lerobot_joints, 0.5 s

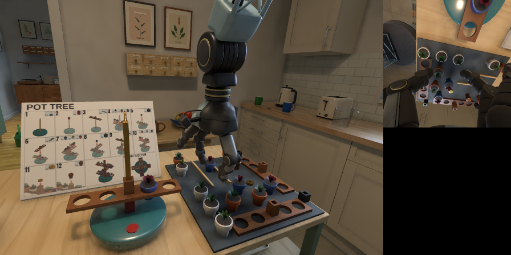R joints -32 32 -30 119 22 33 -7, 613 57 157, 4 -6 -100, 99 -9 4, 63, tips 0 -45 176, 30 124 157, 0 42 178, -30 124 157. Torso joints 616. Camera 285 389 399, 75 -59 -29, -60 -80 5
{"j1.pos": -32.0, "j2.pos": 32.4, "j3.pos": -29.8, "j4.pos": 118.9, "j5.pos": 22.1, "j6.pos": 33.0, "j7.pos": -7.0, "grip.pos": 42, "thumb_x.pos": 0.0, "thumb_y.pos": -44.7, "thumb_z.pos": 176.0, "index_x.pos": 30.3, "index_y.pos": 124.2, "index_z.pos": 157.2, "middle_x.pos": 0.0, "middle_y.pos": 42.1, "middle_z.pos": 178.2, "ring_x.pos": -30.3, "ring_y.pos": 124.3, "ring_z.pos": 157.1, "t1.pos": 616.1}

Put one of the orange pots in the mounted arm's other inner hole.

{"j1.pos": -34.5, "j2.pos": 37.4, "j3.pos": -34.4, "j4.pos": 123.3, "j5.pos": 18.1, "j6.pos": 26.9, "j7.pos": -0.9, "grip.pos": 42, "thumb_x.pos": 0.0, "thumb_y.pos": -45.2, "thumb_z.pos": 175.8, "index_x.pos": 30.3, "index_y.pos": 124.3, "index_z.pos": 157.0, "middle_x.pos": 0.0, "middle_y.pos": 42.5, "middle_z.pos": 178.2, "ring_x.pos": -30.3, "ring_y.pos": 124.3, "ring_z.pos": 157.3, "t1.pos": 616.2}
